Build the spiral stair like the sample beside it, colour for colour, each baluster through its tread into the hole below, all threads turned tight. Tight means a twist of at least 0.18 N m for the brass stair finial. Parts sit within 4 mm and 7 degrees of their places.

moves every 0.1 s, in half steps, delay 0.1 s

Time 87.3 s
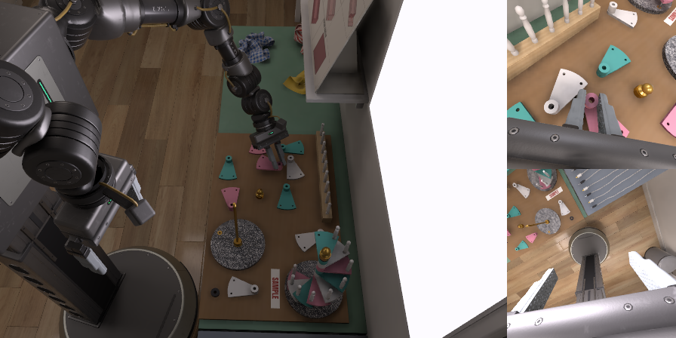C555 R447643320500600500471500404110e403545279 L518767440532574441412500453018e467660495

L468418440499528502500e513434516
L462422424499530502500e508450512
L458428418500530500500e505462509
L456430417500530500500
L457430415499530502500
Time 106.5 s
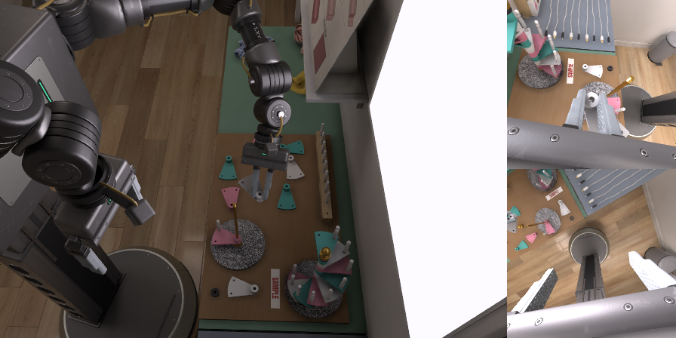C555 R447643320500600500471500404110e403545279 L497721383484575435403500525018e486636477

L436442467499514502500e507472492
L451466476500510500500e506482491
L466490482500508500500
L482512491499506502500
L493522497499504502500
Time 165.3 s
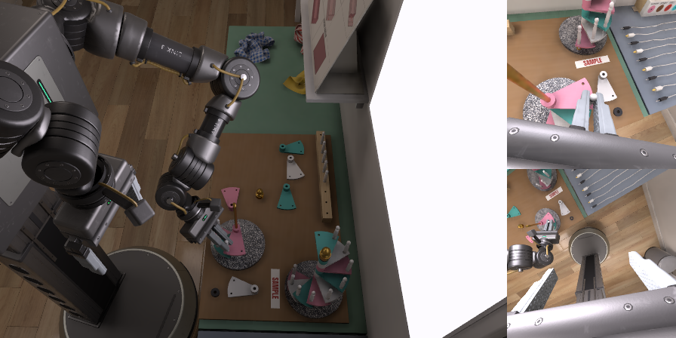C555 R447643320500600500471500404110e403545279 L482750363559575468451501413008e487672435

hold
hold
hold
hold
hold
L495494502
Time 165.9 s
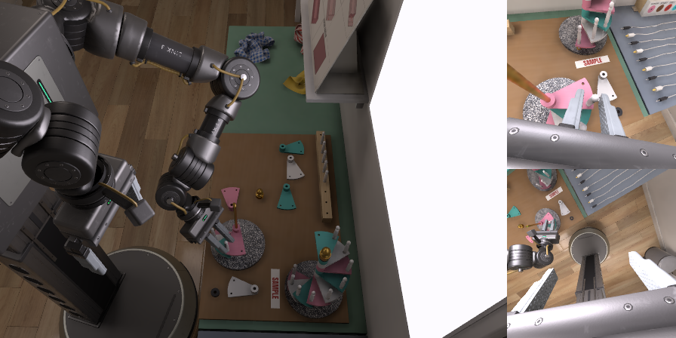C555 R447643320500600500471500404110e403545279 L482750363559575468451501413024e487672435

L487486506
L478476513499502502500
L469462518501506503500
L472456532502514505500e434568598
L481458553503524508500e436548604
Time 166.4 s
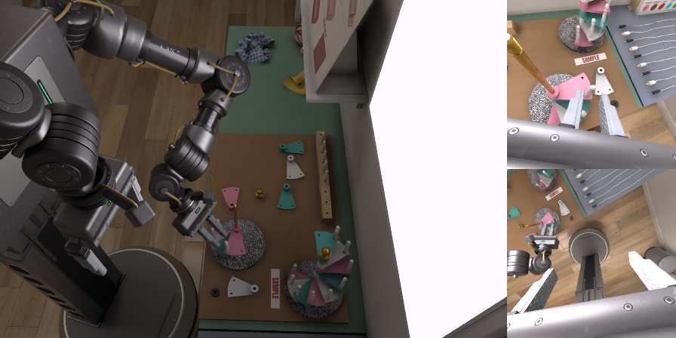C555 R447643320500600500471500404110e403545278 L476742367554577466447500415024e476685451

L496466563505530509512e446518607
L514482572508528507500e452490619
L524490574507526505500e466460616
L534496581505526504500e466444616
L544502587504526506500
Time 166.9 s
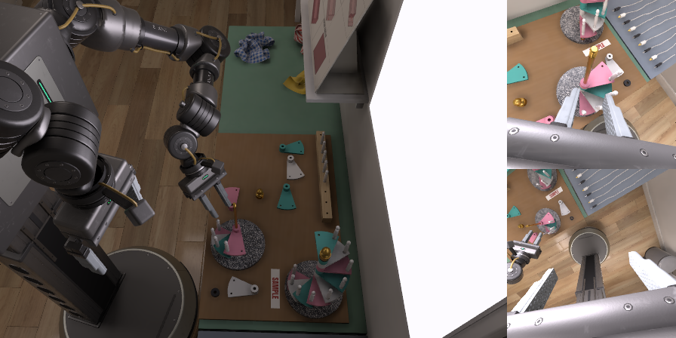C555 R447643320500600500471500404110e403545278 L479738387539582458427500432036e465680482

L554508591503524503500
L559514593503522503500
L563518590504522502500
L564520586502520501500
L565524585500518500500
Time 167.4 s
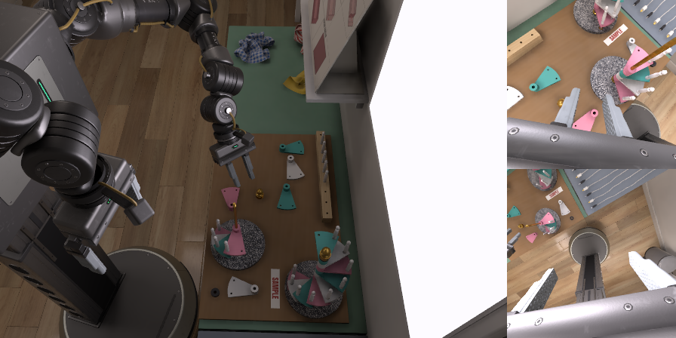C555 R447643320500600500471500404110e403545279 L496741411528584454414500449036e457665501

L563528584498518499500
L563532584494516498500
L563536579493514497500
L563542578489512495500
L563546573483510493500e510518485
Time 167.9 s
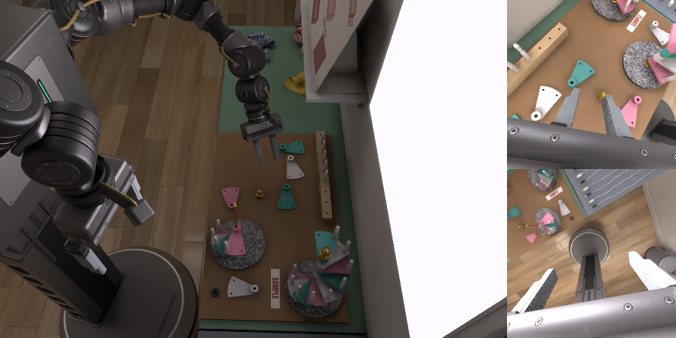C555 R447643320500600500471500404110e403545279 L513751434522581445407499462036e455662504

L564552571481508492500e515528474
L563556569480506492500e524542456
L550558557480504492500
L538558544481504492500
L523548524487504495500
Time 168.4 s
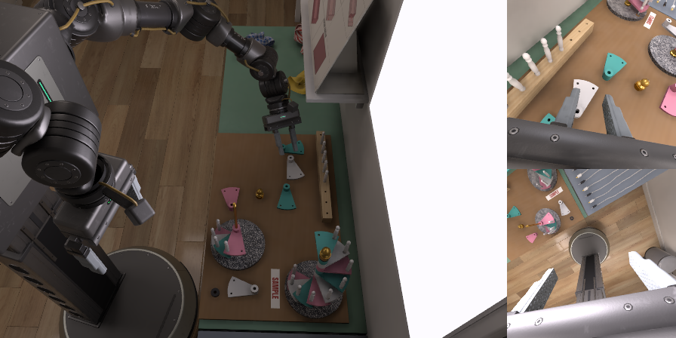C555 R447643320500600500471500404110e403545279 L527766450523567429405499469036e462674490

L510534508493502497500
L502520501
hold
hold
hold
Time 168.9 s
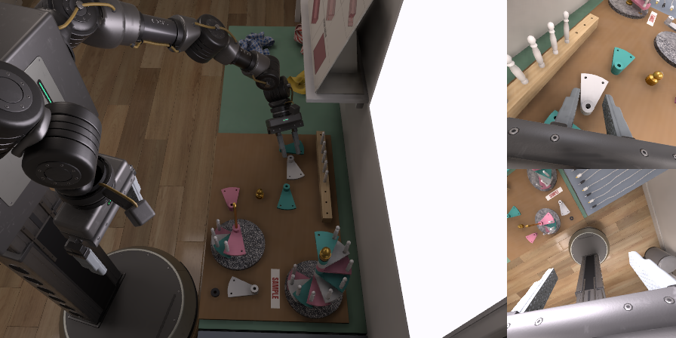C555 R447643320500600500471500404110e403545279 L529770451523564427405500470036e465679482

hold
hold
L500512500
L500524500
L498528499
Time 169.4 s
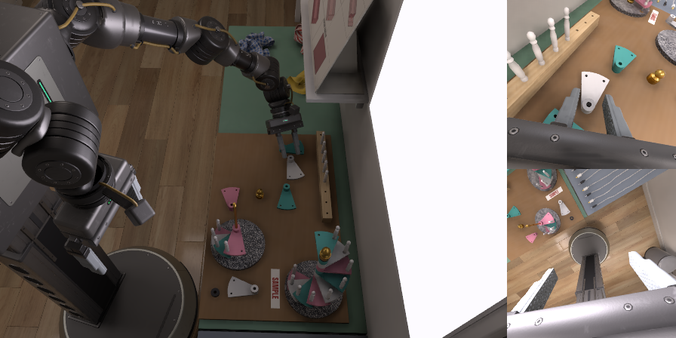C555 R447643320500600500471500404110e403545279 L529773452523564427405500469036e466681478

L498528499
L500520500
L501510498500500500464
hold
hold
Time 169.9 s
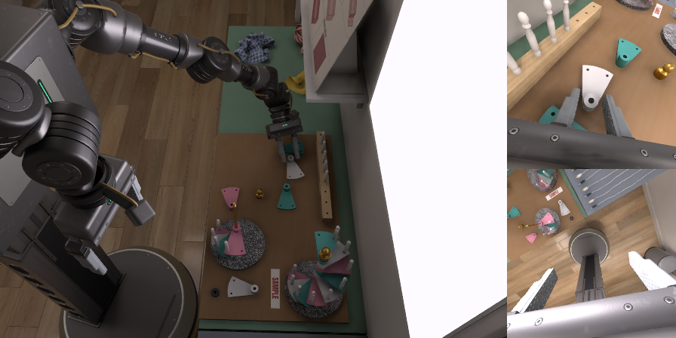C555 R447643320500600500471500404110e403545279 L529777451523564427405499470032e467687469

hold
hold
hold
hold
L500490500
L500474500
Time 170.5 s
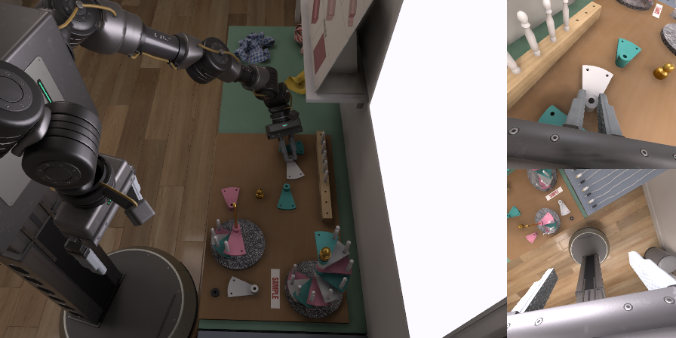C555 R447643320500600500471500404110e403545279 L529777451523564427405500469018e467686471

L497446497500506500500
L490424487500512500500
L479410466500516500500
L468408446500520500500
L461410432498520499500
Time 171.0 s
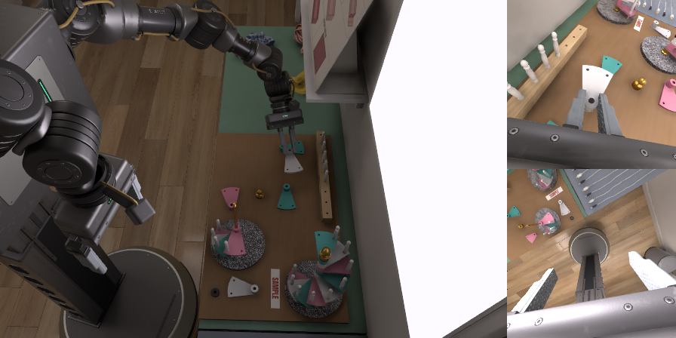C555 R447643320500600500471500404110e403545279 L525757445516565426402500480018e462670493

L457416426497520501500
L455420424497520501500
L457422424500518500500
L457420426500518500500
L455420424497518501500
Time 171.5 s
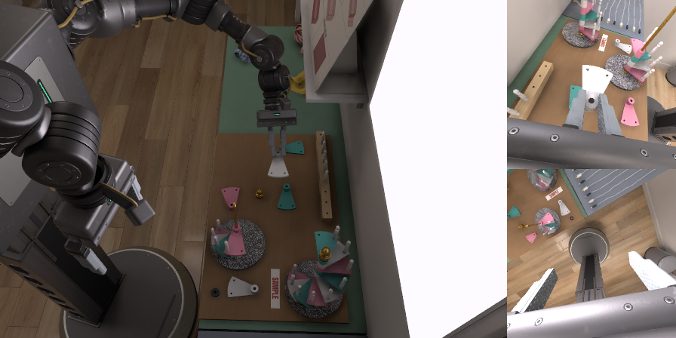C555 R447643320500600500471500404110e403545279 L513736425503565424400501497018e460660501

L454422423497520501500e515474500
L454424421499520502500
L455428419499518502500
L452434416499520502500
L450444415500520500500
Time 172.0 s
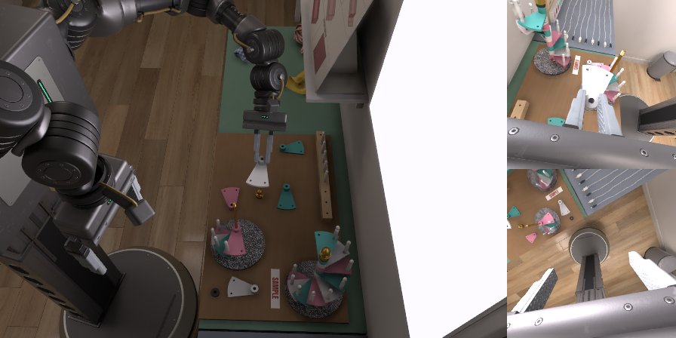C555 R447643320500600500471500404110e403545279 L501716403489564424401500514018e465655499

L448454410500520500500
L448472405498518499500
L450494411498516499500
L460512430499514502500
L471524449499512502500
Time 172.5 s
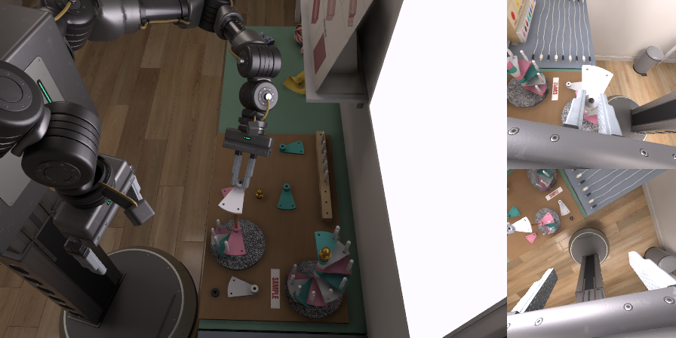C555 R447643320500600500471500404110e403545279 L487711380477564427405500530018e474661485

L485528472500510500500e514514471
L493526491e505506487
L498516499
hold
hold
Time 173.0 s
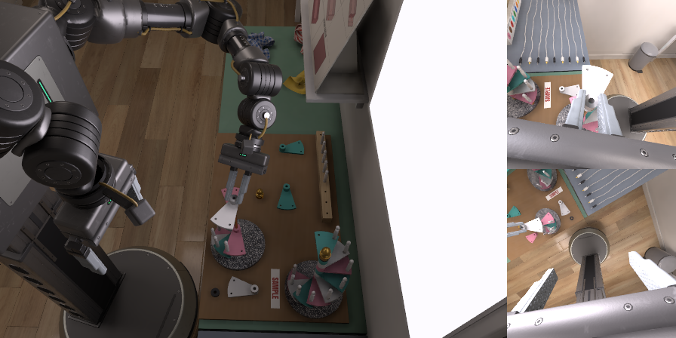C555 R447643320500600500471500404110e403545279 L485716376474564428406500534018e476663481

hold
L500504500
L500508500
L498512499
L500514500
L500516500
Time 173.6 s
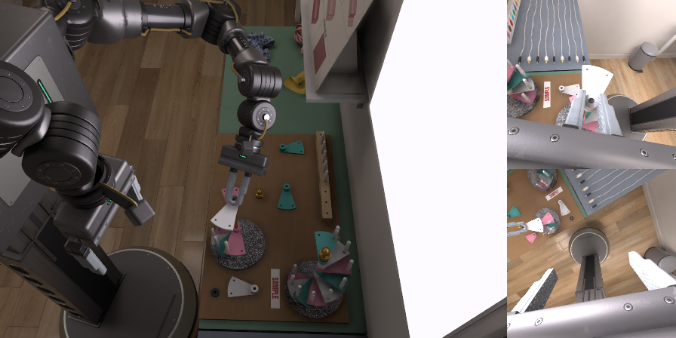C555 R447643320500600500471500404110e403545279 L485718376474564428406500534018e476664481

L501518498497498501500
L501516498497490501500
L500516500500478500500
L501524498502464501500
L503526499502452501500
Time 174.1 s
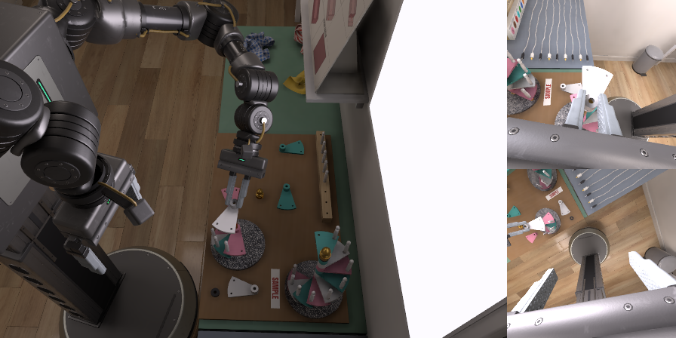C555 R447643320500600500471500404110e403545279 L486722376482564425403500523018e471668484

L504526500500442500500
L504526500498436499500
L504528500498434499500
L504528500501436498500
L504524500501444498500
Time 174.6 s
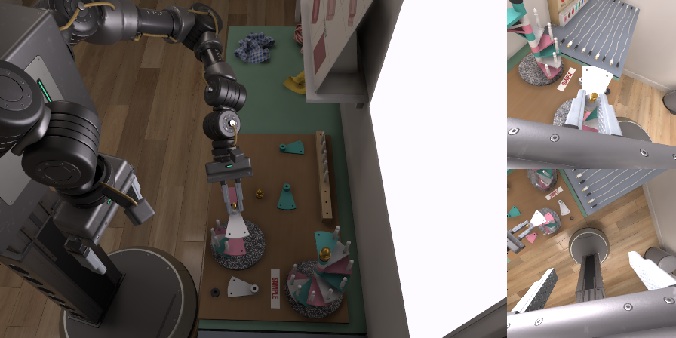C555 R447643320500600500471500404110e403545279 L487730376524564427405499468018e457680489

L502520501500456500500e464546488
L502526501500472500500
L500534500500486500500
L500550500
L500560500
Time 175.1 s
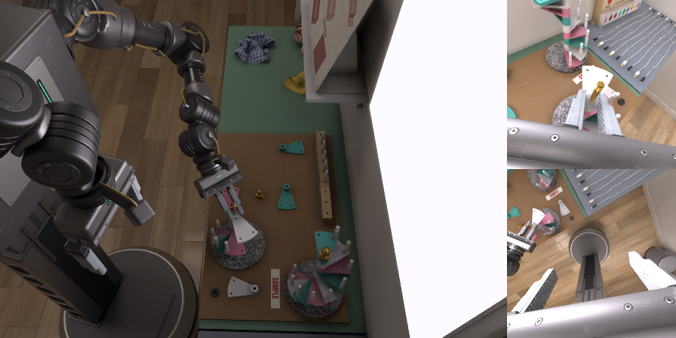C555 R447643320500600500471500404110e403545279 L487738376544564437418499443018e449690486

L500552500
L498536499
L498520499
L500510500
hold
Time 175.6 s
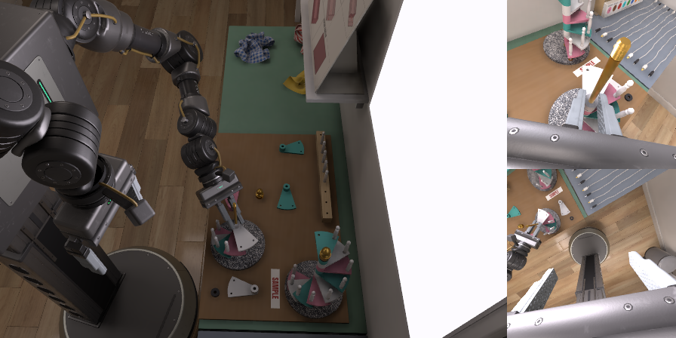C555 R447643320500600500471500404110e403545279 L487748376544564437418499443018e446694485

hold
hold
L500500500500500500514
hold
hold
hold
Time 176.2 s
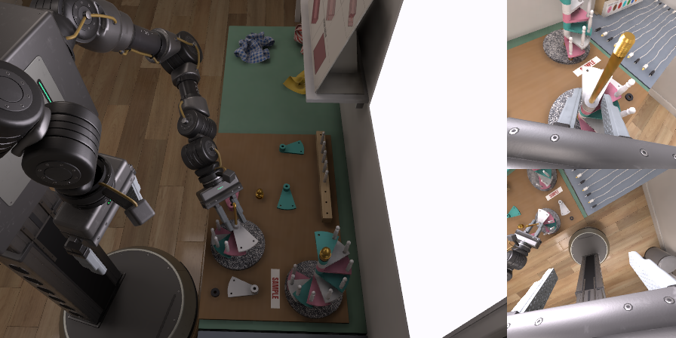C555 R447643320500600500471500404110e403545279 L487749377544564437418499443032e446694484

L497494503
L491488511
L488478525500498500500
L483468541500492500500
L497474555498488499500
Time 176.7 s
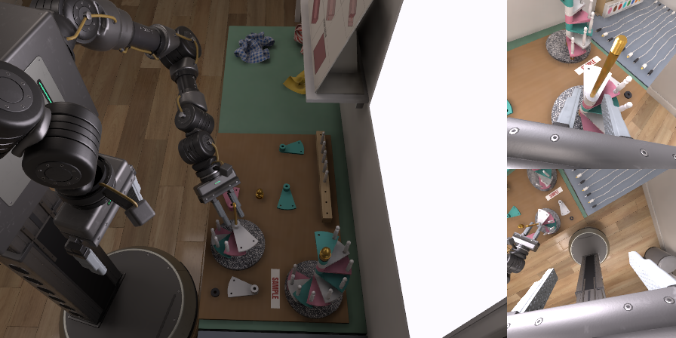C555 R447643320500600500471500404110e403545279 L485744382545564438420499440032e444690490

L523490565499484497500
L547504575499480497492e496464537
L562514586500478500500e498460536
L571516591500478500500e497464533
L570518593500478500500e495468528
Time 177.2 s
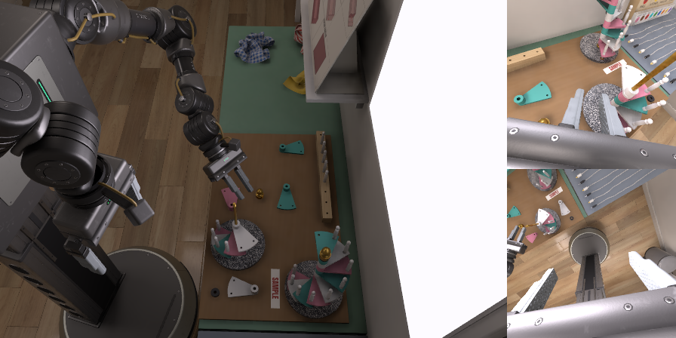C555 R447643320500600500471500404110e403545279 L497745403556563447432500427024e441681500

L567516590500478500500e497472523
L568516592501476498500e499474519
L569516591499476497500
L570518593501476498500
L567518590500478500500
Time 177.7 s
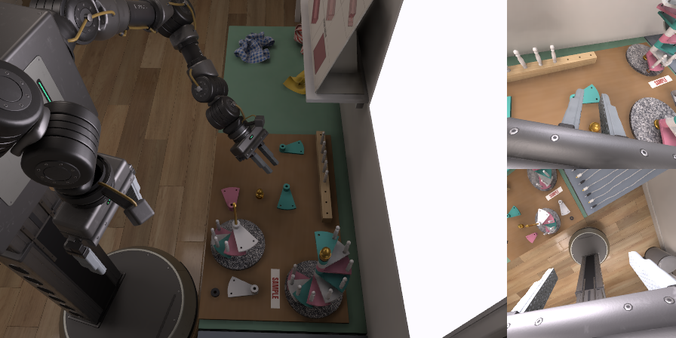C555 R447643320500600500471500404110e403545279 L516750428567563460449500414024e441675505

L568516592500478500500
L568516592500478500500
L568516592501476498500
L567516590501476498500
L569516591501476498500e516506487
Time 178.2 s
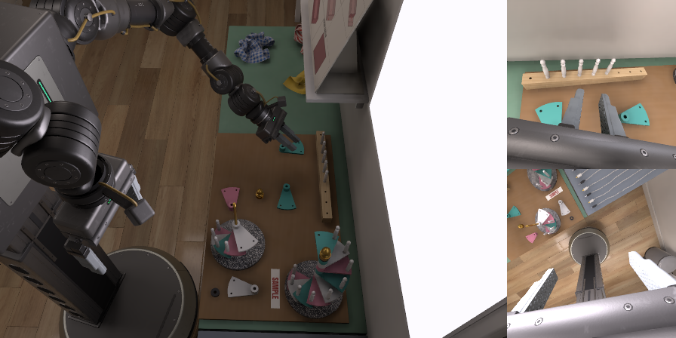C555 R447643320500600500471500404110e403545279 L535754454574562475468500405024e443675504

L565520578500478500500
L561524562500480500500
L548524537500486500500
L534520512500492500500
L520512499501494498500
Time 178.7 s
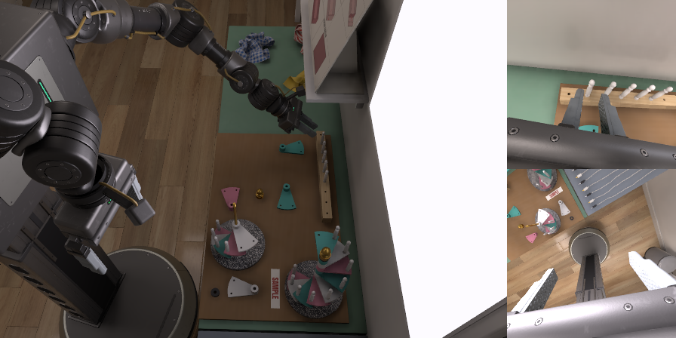C555 R447643320500600500471500404110e403545279 L549760468577562486483499402024e448680497

hold
L498500499502500501500
hold
L500500500
L505504498
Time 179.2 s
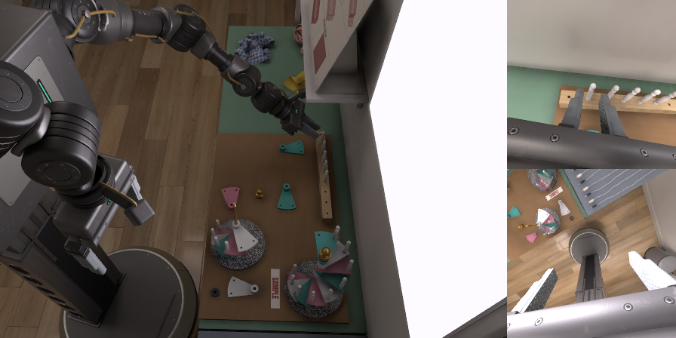C555 R447643320500600500471500404110e403545279 L550761467578562487484500401024e449681496

L514512497
L523518496
L526520495
L521516496
L514510497
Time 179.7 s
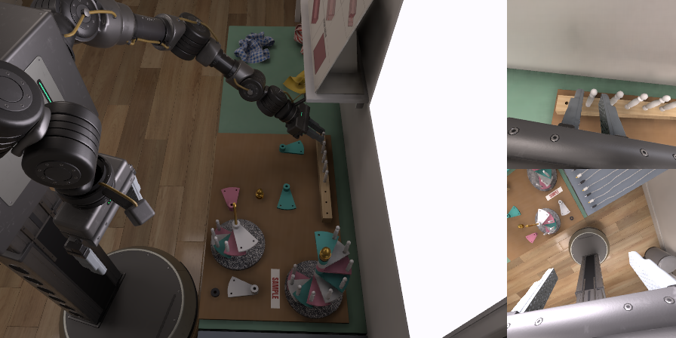C555 R447643320500600500471500404110e403545279 L556765466578562487484500401024e453685489

L504504500500500500476
L501500498
hold
L500500500
hold
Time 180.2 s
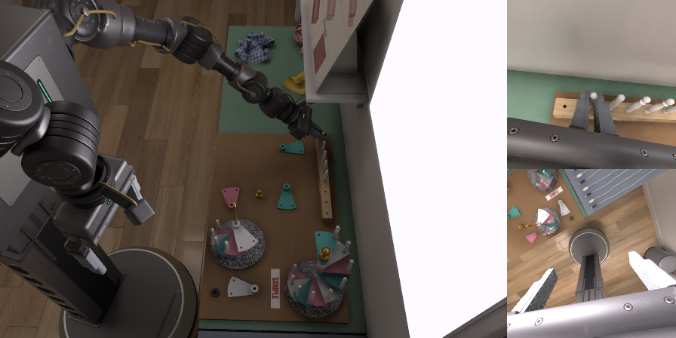C555 R447643320500600500471500404110e403545279 L556766466578562487484500401008e453685488

hold
L500494500
L500482500
L500464500500502500500
L499448497500506500500
L492444488500514500500
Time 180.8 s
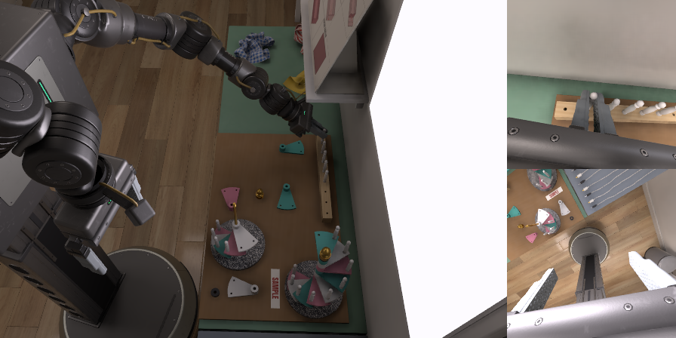C555 R447643320500600500471500404110e403545279 L557759466577562486482500402008e453681493

L480454468500526500500
L466466445500536500500e496462531
L453470425500546500500
L447470412498550499500
L443470408497552501500
